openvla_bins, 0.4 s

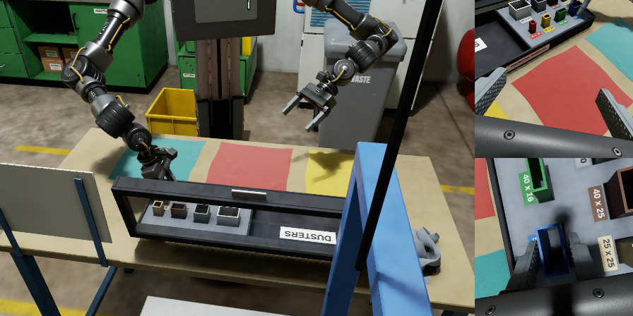R -198 98 1236, 42 76 49, -15 60 -79, 35. L 192 -125 1283, -70 71 0, -52 -51 68, 110. Base. Camera 884, 0 -80 -60

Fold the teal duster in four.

127 109 114 128 128 128 101 128 128 128 128 128 128 255 128 128 128
